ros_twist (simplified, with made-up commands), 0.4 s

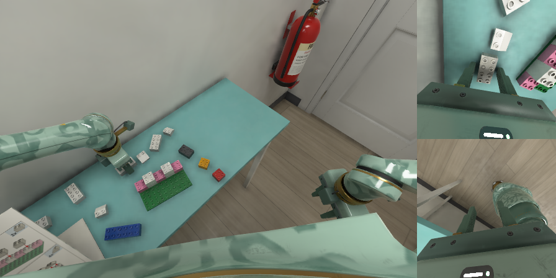R 202 -343 71, 1 1 -100, -100 3 -1, 48. L 434 229 20, 1 0 -100, -79 -61 0, 48. Base. Head -9 57. Camera 115 -11 621, 53 -8 -84, -15 -99 0

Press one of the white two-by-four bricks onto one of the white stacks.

right_twist: {linear: {x: 0.000, y: 0.000, z: 0.000}, angular: {x: 0.00, y: 0.00, z: 0.00}}
right_gripper: {position: 0.048}
left_twist: {linear: {x: -0.001, y: 0.000, z: -0.001}, angular: {x: 0.00, y: 0.00, z: 0.00}}
left_gripper: {position: 0.012}
cmd_vel: {linear: {x: 0.000, y: 0.000}, angular: {z: 0.000}}
head: {pan: 0.00, tilt: 0.00}
